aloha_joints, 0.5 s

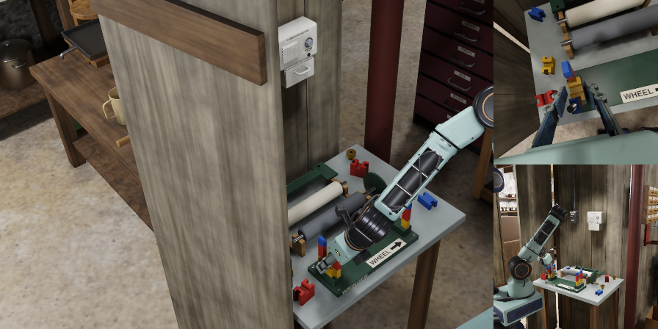R joints 16 41 67 129 -93 49 106, 443 253 841, 47 8 -88, 15 -99 -1, 44. Torso joints 270. Base. Camera -433 871 2114, 69 -32 -65, -48 -87 -8
[0.287, 0.711, 1.173, 2.256, -1.629, 0.847, 1.856, 0.32, 0.270, 0.000, 0.000, 0.000]

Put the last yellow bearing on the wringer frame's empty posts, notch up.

[0.485, 0.556, 1.453, 2.161, -1.260, 0.927, 1.588, 0.37, 0.269, 0.000, 0.000, 0.000]
